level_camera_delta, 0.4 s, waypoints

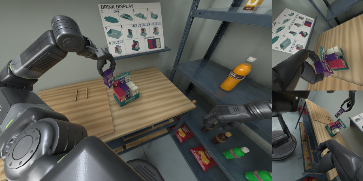R 338 400 173, 1 100 0, -94 1 34, 31, tips 15 24 124, 24 70 126, 7 70 126, -10 40 66, -22 39 60. L -154 259 404, -13 99 11, -53 3 -84, 43, tips 15 -17 124, 24 -75 125, 6 -75 125, -10 -42 56, -22 -41 51. Base. Head 35 43. Camera 543, -1 70 71, 100 2 0

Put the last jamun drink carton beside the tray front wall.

R501501501500500500499t500500500i500500500m500500500r500500500l500500499 L600528497501526505486t501486498i499508499m500507498r500500500l500500500 B500500500
